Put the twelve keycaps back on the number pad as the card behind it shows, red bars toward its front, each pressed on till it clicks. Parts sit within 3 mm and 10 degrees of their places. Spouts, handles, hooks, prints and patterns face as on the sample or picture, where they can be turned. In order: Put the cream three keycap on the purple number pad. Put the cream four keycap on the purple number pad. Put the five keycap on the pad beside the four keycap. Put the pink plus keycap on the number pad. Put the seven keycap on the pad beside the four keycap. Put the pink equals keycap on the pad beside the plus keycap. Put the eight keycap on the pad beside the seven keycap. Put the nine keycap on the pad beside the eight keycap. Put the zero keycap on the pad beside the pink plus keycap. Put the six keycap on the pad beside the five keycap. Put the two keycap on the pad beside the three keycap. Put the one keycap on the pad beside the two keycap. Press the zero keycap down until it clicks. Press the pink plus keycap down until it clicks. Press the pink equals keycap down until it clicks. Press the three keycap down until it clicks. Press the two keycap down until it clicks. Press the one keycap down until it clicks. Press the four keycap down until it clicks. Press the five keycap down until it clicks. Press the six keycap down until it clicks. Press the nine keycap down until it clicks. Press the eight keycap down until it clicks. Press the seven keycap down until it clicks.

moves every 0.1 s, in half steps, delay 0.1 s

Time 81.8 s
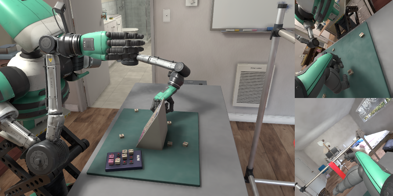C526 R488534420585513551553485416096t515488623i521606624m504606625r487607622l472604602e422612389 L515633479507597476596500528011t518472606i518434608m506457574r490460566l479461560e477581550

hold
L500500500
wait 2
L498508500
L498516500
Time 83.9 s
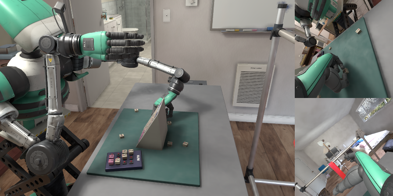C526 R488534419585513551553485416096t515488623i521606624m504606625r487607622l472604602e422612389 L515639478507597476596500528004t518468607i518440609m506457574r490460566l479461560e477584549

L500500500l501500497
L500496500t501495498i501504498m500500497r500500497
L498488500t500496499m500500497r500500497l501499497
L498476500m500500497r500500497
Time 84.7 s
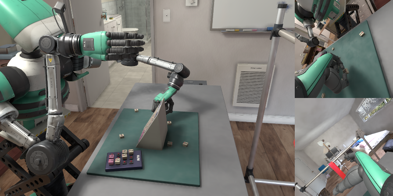C526 R488534419585513551553485416096t515488623i521606624m504606625r487607622l472604602e422612389 L515632478508597476595500531004t518468607i518440608m507457567r490460560l479460555e476581550

L498402498500482498500m500499498r500499499l500499499
L495394490500476498500
L488396475502470498500
L475410452502466498500r499499499l500499499e502470498
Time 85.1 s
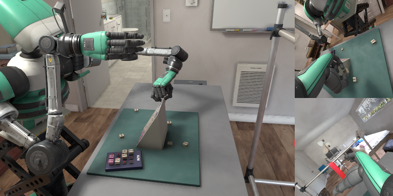C526 R488534420585513551553485417096t515488623i521606624m504606625r487607622l472604602e422612389 L515612478513597478590498544005t518468607i518440608m507456565r490459558l479459553e475576554

L465434427502464496500e505474492
L456460409502462496500e509482485
L451484400502462498500e514488477
L449496398502464498500
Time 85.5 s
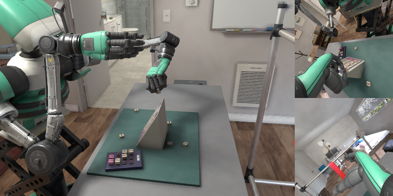C526 R487534420585513551553485416096t515488623i521606624m504606625r487607622l472604602e422612389 L508598464520597485576495565005t518468607i518440608m507456565r490459557l478458552e476570552

L451498396502466498500
L449500394502466498500
L449500394502466498500e525478436
L449502394502464496500e523474425
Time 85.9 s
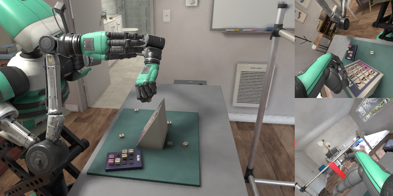C526 R488534420585513551553485416096t515488623i521606624m504606625r487607622l472604602e422612389 L498597443524597493557492582005t518468607i518440608m507456565r490459557l478458552e481568542

L451504396502464496500e520472417
L453514400502464498500e514472413
L458528409504462498500
L465552425504460498500
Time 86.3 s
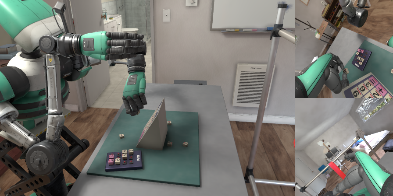C526 R488534419585513551553485416096t515488623i521606624m504606625r487607622l472604602e422612389 L488598422526597502534489593005t518468607i518440608m507456565r490459557l478458552e485562526

L477580450504462498500
L490596473502466498500
L499600490502470498500
L500588500502478498500e503526486
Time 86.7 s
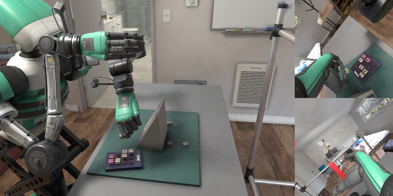C526 R487535419585513551553485416096t515488623i521606624m504606625r487607622l472604602e421612389 L482613411525596512508486599005t518468607i518440608m507456565r490459557l478458552e486563513

L500568502502486498500e503520492
L500546500500492500500e501514492
L500528500
L500516502
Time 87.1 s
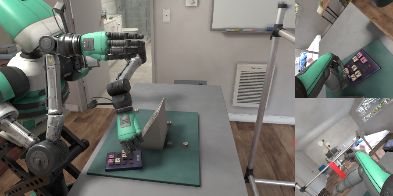C526 R488534419585513551553485416096t515488623i521606624m504606625r487607622l472604602e422612389 L482628411523596516495484599005t518468607i518440608m507456565r490459557l478458552e486568510

L500510502
Lt500496497i500504499r500499500
hold
hold
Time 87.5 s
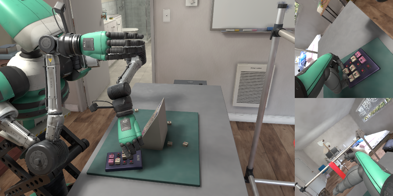C526 R488534419585513551553485416096t515488623i521606624m504606625r487607622l472604602e422612389 L483630411523596516495485599005t518468607i518440608m507456565r490458557l478458552e486569510

hold
L498504500506496500500
L498510500510492503500
L500512500508492503500
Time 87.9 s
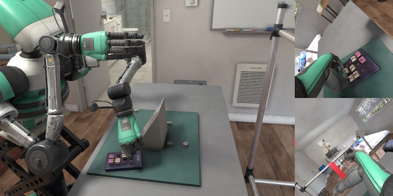C526 R488534420585513551553485416096t515488623i521606624m504606625r487607622l472604602e422612389 L482630411523596517494483598005t518467606i518440609m507456564r490458557l478458552e486569509

L500512500
L500510500
L498508500
L500506500
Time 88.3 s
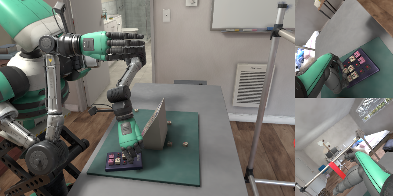C526 R488534419585513551553485416096t515488623i521606624m504606625r487607622l472604602e422612389 L482633411521595521491480598005t518467606i518440609m507456565r490458557l478458552e486570507

hold
hold
hold
hold
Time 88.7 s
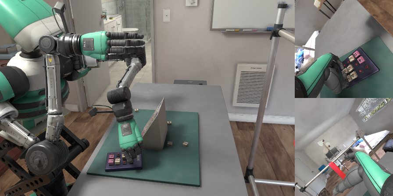C526 R488534419585513551553485416096t515488623i521606624m504606625r487607622l472604602e422612389 L482634411521595521491480598005t518467606i518440609m507456565r490458557l478458552e486570507

Lt500498499i500503499
L498498500t501500500i500501500
L498496500t500501500i500499500
L500492500t500502500i500498500
L500486500t499505501i499494499m500501502r500500502l500500502
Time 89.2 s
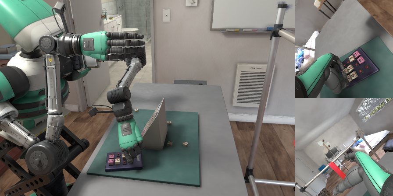C526 R488534419585513551553485416096t515488623i521606624m504606625r487607622l472604602e422612389 L482634411521595521491480598005t518468606i518440609m507456565r490458557l478458552e486570507

L500478500t499505500i499493499m500501505r500500503l500502504
L500464500i499495499m500501507r500501504l500501503
L500446500m500500506r500500504l501502504
L500424500m500500505
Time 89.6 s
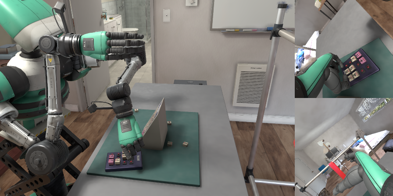C526 R488534419585513551553485416096t515488623i521606624m504606625r487607622l472604602e422612389 L482629411521595521491480598013t517473606i517433608m507457569r490458560l478460555e486568507

L506408502500500502500r500500502l501501503e496458504
L527404512498498506500r500500502e497462520
L550410524495496510500l500500502e498472532
L572428535493494512500r500500502
